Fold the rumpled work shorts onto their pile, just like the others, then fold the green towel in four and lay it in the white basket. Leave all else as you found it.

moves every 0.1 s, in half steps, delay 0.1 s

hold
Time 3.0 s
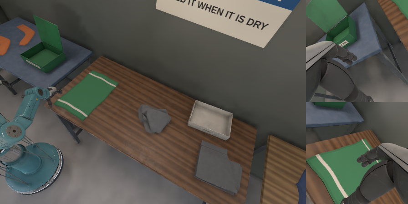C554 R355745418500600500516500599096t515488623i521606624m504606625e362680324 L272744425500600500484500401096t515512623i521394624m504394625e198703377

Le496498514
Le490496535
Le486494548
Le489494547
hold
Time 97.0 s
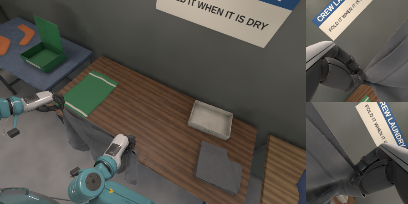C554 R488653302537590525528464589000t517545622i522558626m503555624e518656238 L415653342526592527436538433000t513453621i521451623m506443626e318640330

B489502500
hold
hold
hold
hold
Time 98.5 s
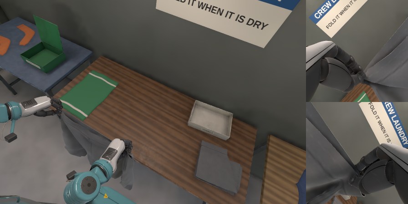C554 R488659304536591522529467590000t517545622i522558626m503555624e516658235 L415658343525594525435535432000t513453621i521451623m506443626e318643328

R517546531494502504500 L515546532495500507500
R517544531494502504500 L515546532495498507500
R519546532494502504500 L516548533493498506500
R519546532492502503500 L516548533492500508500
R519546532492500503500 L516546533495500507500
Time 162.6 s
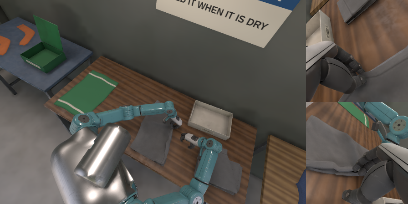C554 R575753350494600507434491574045t515517625i521577625m504577625e566728272 L564780393483599504404483521000t518458622i522444625m504445623e478736393

L513520495500500504500
L510518496500500504500
L507512499
Lm501509496
hold
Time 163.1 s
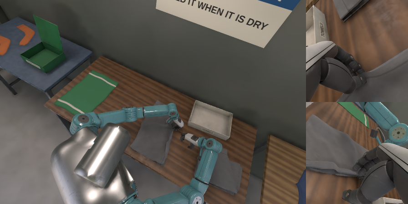C554 R575753350494600507434491574045t515517625i521577625m504577625e566728272 L566785393479598504404479521000t518458622i522444625m504445623e483733388

Li497526487
Lt503467482m500509495
hold
Li498527487
Lt503467481i498528486m500510495
Li498528486
Lt504466481
Lt503469484i499526488m501509496
Lt501483492i499515493m501503498
Lt499500500i500503498m501498501
Lt498507501i501498499m501496501
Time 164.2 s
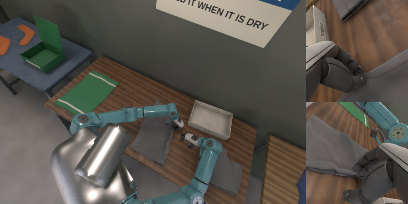C554 R575753350494600507434491574045t515517625i521577625m504577625e566728272 L566785393480598504404479521000t517458623i520443626m503446624e483733388

Lt498508501m501496501
Lt498507501
Lt499507500i500495500m500495500
L500498500t500504500
L500496500t500505500i500494500m500495500
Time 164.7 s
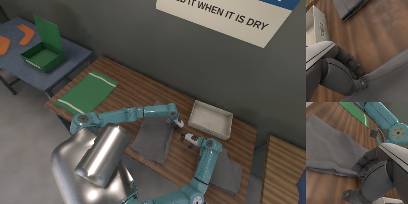C554 R575753350494600507434491574045t515517625i521577625m504577625e566728272 L566785393480598504404479521011t515466624i521441625m505440625e483733388

L500494500m500496500
L500494500t500505500i500495500m500495500
L500494500
L500492500
L500488500
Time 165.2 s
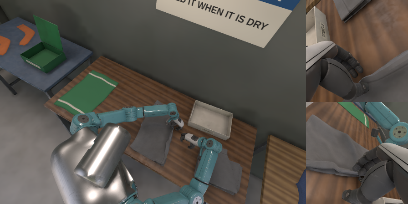C554 R575753350494600507434491574045t515517625i521577625m504577625e566728272 L566783392480598504404479521024t515473624i521434625m504433625e483733389

L497480501501502498500t500505500i500495500m500495500
L493468501498504495500
L488460502497504492500
L487458501498504490500
L472464503498510490500t501503500i500497500m500497500
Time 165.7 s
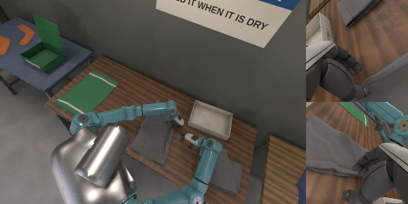C554 R575753350494600507434491574045t515517625i521577625m504577625e566728272 L565776393484599504404484523035t515478624i521428625m504428625e479734393

L446474510497520492500m500498500
L423482513495526491500
L416484514495528491500
L417486512494530493500
L417486512494530493500e429514539
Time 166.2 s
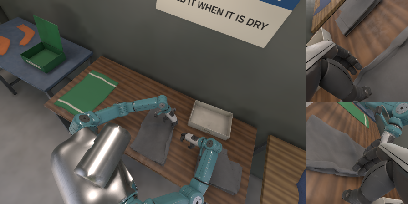C554 R575753350494600507434491574045t515517625i521577625m504577625e566728272 L551770395493600503408492539040t515480624i521425625m504426625e466740402

L417486512494528493500
L417486512494528493500
L435490509495524496500
L467494506
hold
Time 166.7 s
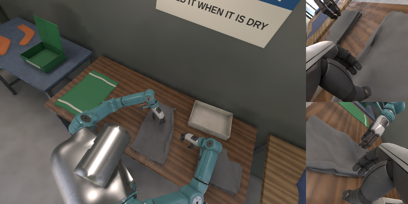C554 R575753350494600507434491574045t515517625i521577625m504577625e566728272 L531766397500600501420500561040t515480624i521425625m504426625e448744410

L500500500
L500500500500500500500
hold
hold
R500492500e497494503 L500492500e500490500
R498476499e491482507 L500476500e499476497
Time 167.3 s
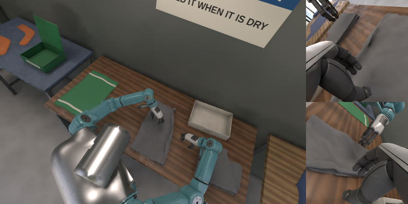C554 R575753350494600507434491574045t515517625i521577625m504577625e566728272 L530766398500600500421500562040t515480624i521425625m504426625e447744410

R498460499501500498500e485468509 L500460500e499460493
R498450499e485458511 L498450499e499450493
R500444500e486452513 L500446500e501446494
R500448500e486452512 L500448500e501448494
R500456500e487454510 L500454500e499452493
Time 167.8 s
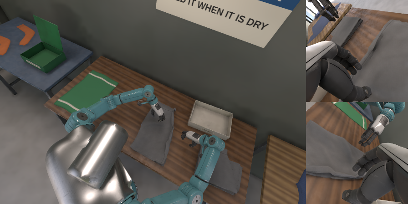C554 R575742350495600507434491574045t515517625i521577625m504577625e562720274 L529755398500600500421500562040t515480624i521425625m504426625e447733409

R500460500e488454508 L501460498e497456492
R500458500e488454508 L501460498e499456493
R500458500e488454508 L500458500e499454493
R500460500e488454508 L500458500e499454493
R500458500e487454510 L500458500e499454491
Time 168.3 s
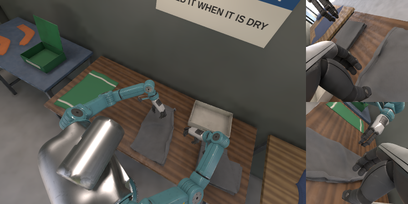C554 R575731350495600507434491574045t515517625i521577625m504577625e559708276 L529744397500600500421500562040t515480624i521425625m504426625e447721407

R499462502e486454512 L502464501e499456491
R502474501e487460510 L501474503e498462490
R502490501499500502500e490480509
R500500500
hold
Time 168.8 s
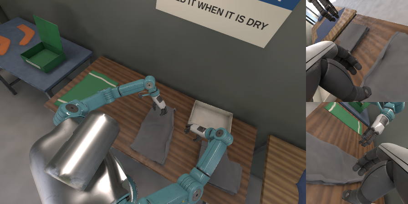C554 R575723350494600507434491574045t515517625i521577625m504577625e556698279 L530736398500600500421500562040t515480624i521425625m504426625e447711405

hold
hold
hold
B500499503
B502494513
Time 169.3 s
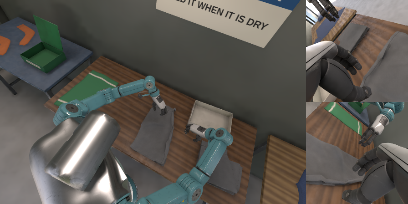C554 R575723350494600507434491574045t515517625i521577625m504577625e556698279 L530736398500600500421500562040t515480624i521425625m504426625e447711405

B505487529
B507481544
B509476555
B511472563
B512470568
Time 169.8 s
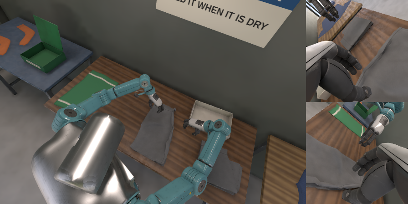C554 R573723364493600506423491564045t515517625i521577625m504577625e566698292 L521736404500600500413500549040t515480624i521425625m504426625e437711397

B512470569
B511472565
B510475557
B508480545
B505486532
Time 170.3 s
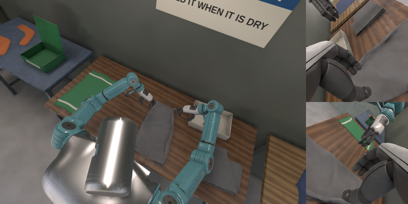C554 R567723384492600504410491543045t515517625i521577625m504577625e577698312 L507736411500600500404500527040t515480624i521425625m504426625e427711385

B502493516
hold
hold
L500500500
R502500501
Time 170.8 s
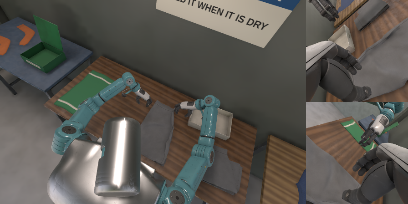C554 R565723388492600503409491540045t515517625i521577625m504577625e578698315 L504736412500600500403500523040t515480624i521425625m504426625e426711383

hold
hold
R499504497t501502500m500499500 L500504500
R498530488500502500500t501504500i500499500 L499522493500504500500
R497560477t501511498i500494499m500497499 L497544488499510497500
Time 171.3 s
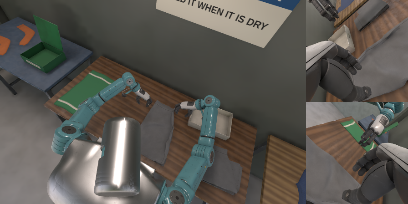C554 R565724388492600503409491540044t515517625i521577625m504577625e578699315 L504736412500600500403500523040t515480624i521425625m504426625e426711383

R495576470499504497500t500503500i500499500m500499500 L496554485499512497500
R495576470499504497500t500498500i500499500m500499500 L496556485499512497500
R495574472498504499500 L496554483499512497500
R495576472498504499500m500499500 L498556484499512497500
R495576470 L496556485499512497500
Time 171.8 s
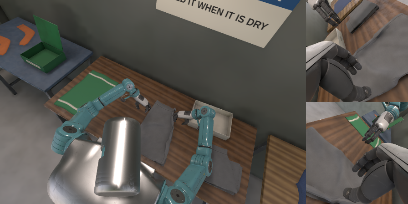C554 R564741381493600503410493543039t515521624i521574625m504575625e579711305 L503749408502600499405502532040t515480624i521425625m504426625e424717380

R495576470501504498500 L496554485499512497500
R495574472501504498500 L496554485499512497500
R495574470499504497500 L496556485499512497500
R495576470 L496556485498512499500
R494570473500504500500 L497552486500512500500
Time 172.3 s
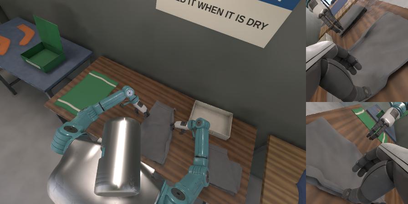C554 R563763372495600503411495546040t515519624i521574625m504574625e577724293 L502765403504600498410505544040t515480624i521425625m504426625e424722375

R496546483 L498532490
L499512497501502498500
R501502498
hold
hold
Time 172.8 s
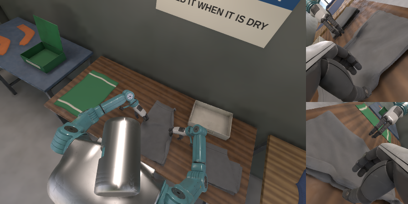C554 R563771369495600503412494547040t515519624i521574625m504574625e576726290 L502771402505600498412505547040t515480624i521425625m504426625e425724374

R493520506t500499500i500501500m500501500 L509520499498500499500t500501500i500499500m500499500
R487540510501500503500 L516540498497500497500
R484550513502500505500 L521550496
R486548513 L520548498499500497500
R490536509 L514538497499500497500
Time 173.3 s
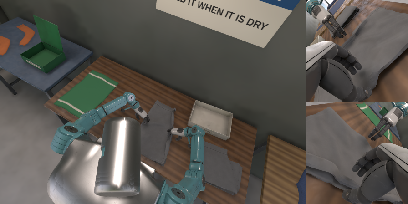C554 R561778371493600503412492547041t515519624i521575625m504575625e573727292 L505778402506600496412508547041t515481624i521425625m504425625e429725373

R494524504 L507526499
R497520501502500501500 L503520499
R497520501 L503520499
R497520501 L503520499
R497518501 L501518498
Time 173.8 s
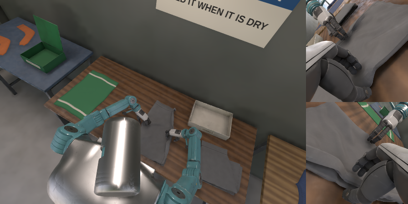C554 R559786372492600504412491547041t515519624i521575625m504575625e570728294 L507786401508600495412509547041t515481624i521425625m504425625e433726371

R497518501 L501518498
R499518502 L503518499
R499512502 L503512499
hold
hold
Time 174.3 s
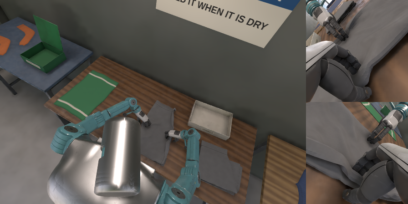C554 R558790372492600504412491547041t515519624i521575625m504575625e568728296 L508789401508600496412509547041t515481624i521425625m504425625e435726370

Lm500499500
hold
Rt500503500i500499500 Lt500499500m499500500
R499500502t501511498i500494499m500497499 Lt500492500i500505500m500503500
R497500501t500503500i500496500m500496500 L503502499t500499500i500501500m500502500
R497500501t500510498i500494499 Lt500496500i500503500
R497500501t499498501i500501501m500500501 L503500499t501485497i500510498m500506499
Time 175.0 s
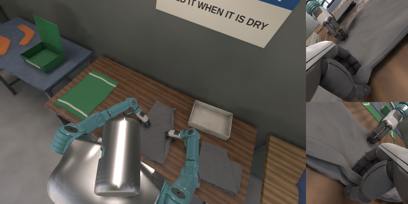C554 R558790373492600504412491547032t516525624i521571625m504572625e568728296 L508790401508600496412509547036t515477624i521427625m504427625e435726370

Rt500500501i500500501m501500500 L503500499t503470490i499519495m500510497
R497500501t501513497i500490498m500494498 Lt504464485i499524492m500514496
Rt503530490i499479494m500488497 L503502499t503473487i499520493m500512496
R497502501t504536484i499475491m500486496 Lt502482492m500510498
Rt503527487i499481493m500488497 L503502499t502484493i500515495
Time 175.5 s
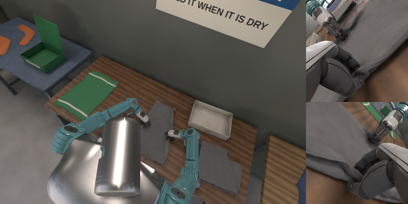C554 R557789373492600504412491547004t516543620i521559623m504564623e568729296 L509790400508600496412509547001t517455618i520440622m504438622e436726370

R499500502t503519490i499483493m500491497 Lt502482492i500517494m501509498
Rt503518491 Lt501484493i499516495
R499502502t503520490i500481493m501492498 L503502499t501483492i499517494m501510497
Rt503519491 Lt500485494i499515495m500509498
R499502502t504521489i500479492m501491497 Lt502479490i499519492m500511496
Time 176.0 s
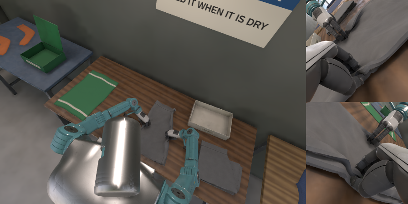C554 R557789373492600504412491547000t516546619i521559623m504559623e568728296 L509789400508600496412509547000t518455620i521441624m505439624e436726370

Rm500491497 L501504498
R497502501t503523487i499478490m500490496 L503504499t502476487i498522490m500512495
Ri502477490 L503504499t503475486i500523490
R499504502t505524487 L503504499m501513495
R499504502i502477490m501491496 Lt502474486
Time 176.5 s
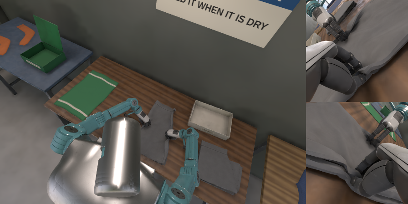C554 R556789374492600504412491547000t515546620i518559624m504557623e568728296 L510789400508600496412509547000t518455621i522442625m504441624e436726370

R497504501i502476490m501490496 L503504499i499523489
R497504501t505525486i501476489 L503504497t503473485i500524489m500512494
R497504501t504526486m500490496 Lm500513494
Rt504527485i499476488
Rm500490495
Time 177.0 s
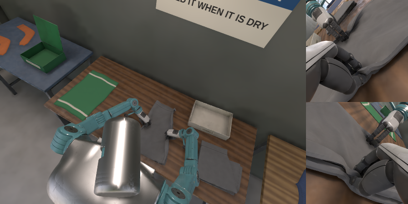C554 R556789374492600504412491547000t516546621i520558625m504555624e567728297 L510789400508600496412509547000t518456621i523442625m504442625e437726370

Ri499475488 Lt502472485
Rm501490495
hold
Rt503527484 Lt502472484i496524488m501514494
Li496525488
hold
R498502499
R499492497 L500494500t502471484
R501484498 L498484499
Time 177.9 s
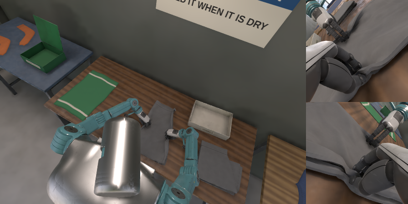C554 R556789374492600504412491547000t517546621i522557625m504554624e567728297 L510789400508600496412509547000t518455621i523442625m504442625e437726370

R501476498 L501478498m501514493
R500472500 L500474500i497526488
R501474498 L500472500
R502474501 L500472500i497526487
R502474501 L500474500t503470483m501515493
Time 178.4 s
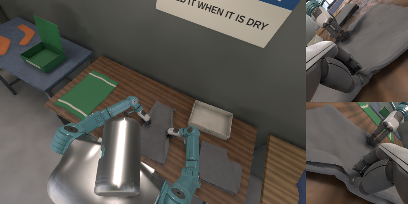C554 R556782374492600504412491547000t517546621i522557625m504554624e569728295 L510782399508600496412509547000t517455622i521441626m504442626e434726371

R502472501 L499474502
R501472498 L499474502i498526487
R500474500 L500474500i497527487
R500486500 L500484500
R500494500
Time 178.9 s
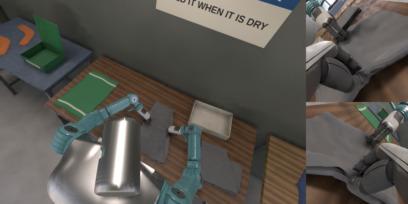C554 R556776374492600504412491547000t517546621i522557625m504554624e571728294 L510776399508600496412509547000t517455622i521441626m503442626e432725372

hold
hold
L498498499
hold
hold
hold
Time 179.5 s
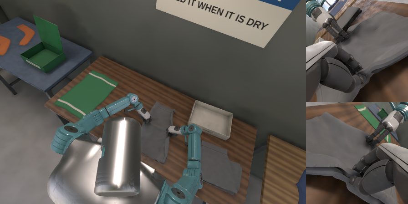C554 R556776374492600504412491547000t517546621i522557625m504554624e571728294 L510776399508600496412509547000t518456622i522442626m503442626e432725372

hold
R502482501501500503500 L499482502499500497500
R503464499503500503500 L499464502498500495500
R503454499502500505500 L499454502498498495500
R501454498502500505500 L498454499498498495500
R503454499504502506500 L498454499496500494500
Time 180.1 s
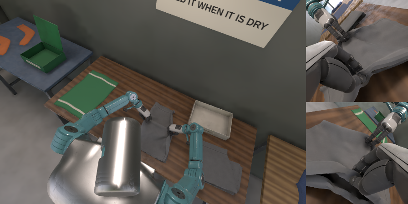C554 R556767374489599506413488547000t517546621i522557625m504554624e573726293 L510767399511599494412513546000t518456622i522442626m503442626e429724373

R503454499504502506500 L497454501496500494500
R501456498502500505500 L499454502496500494500
R500456500502500505500 L499456502498498495500
R500454500504500506500 L499456502496498494500
R503454499504502506500 L497454501496500494500
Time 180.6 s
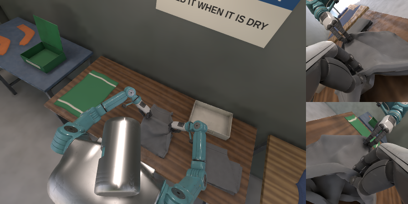C554 R556757374485598509414482547000t517546621i522557625m504554624e575725293 L510757400516598492413518545000t518456622i522442626m503443626e428723375

R503456499504502506500 L498454499498500495500
R500456500503500508500 L500454500498500495500
R500456500501500507500 L499454502496500494500
R500454500502500505500 L499454502496500494500
R503454499504500506500 L498456499496498494500
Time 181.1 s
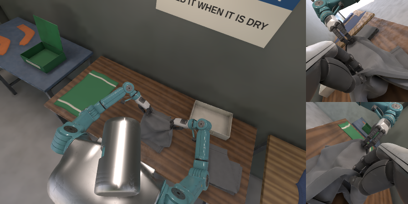C554 R556745374479597511415476547000t517546621i522557625m504554624e577723293 L510745400521597489414524545000t518456622i522442626m504443626e426721377

R503454499504502506500 L498454499496498494500
R501454498502502505500 L497454501496500494500e493484512
R501456498502500505500 L499454502498500495500t503469482
R500456500504500506500 L499454502498500495500
R502456501504502506500 L500454500496500494500
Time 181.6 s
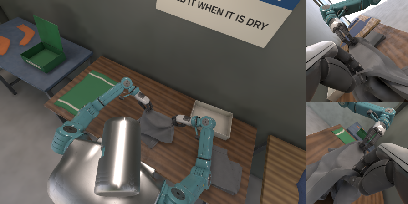C554 R556733374475596515417471547000t517546621i522557625m504554624e579721294 L510733400526596487415529543000t518455622i522442626m504443626e425717379

R503454499504502506500 L498454499496498494500
R501454498504500506500 L497456501496498494500
R500454500502500505500 L497454501496500494500
R500456500501500507500 L499454502498500495500
R503456499504500506500 L500454500498500495500
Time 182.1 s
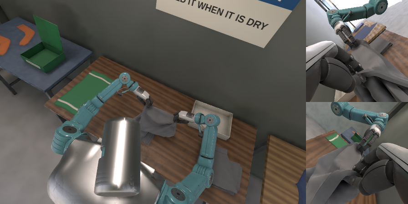C554 R556721374470594517419465547000t517546621i522557625m504554624e581718296 L510721400531594484416535542000t518455622i522442626m504443626e425715381

R503454499504500506500 L498454499496500494500
R501454498502502505500 L498454499496498494500
R500458500502502505500 L499458502498498495500
R500474500 L499472502
R500490500501500503500 L500488500499500497500
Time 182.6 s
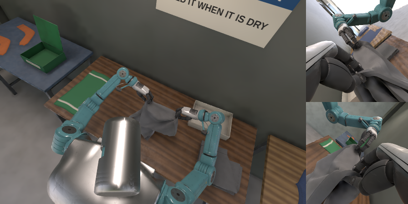C554 R556710374466592520421460546000t517546621i522557625m504554623e582714298 L510710400536592482418540540000t518455622i522442626m504443626e426711383

hold
Rt504528484
hold
hold
Ri498475488
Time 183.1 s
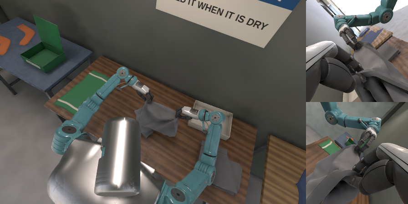C554 R556710374465591520421459546000t517546621i522557625m504554623e582714298 L510710400537591482418541540000t518455622i522442626m504443626e426711383

Rm501490495
hold
hold
Ri499474487
hold
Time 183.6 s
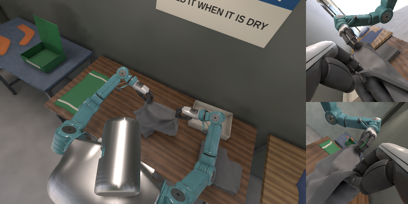C554 R556710374465591520421459546000t516546621i520557625m504553623e582714298 L510710400537591482418541540000t518455622i522442626m504443626e426711383

hold
Rt504529483
hold
hold
hold
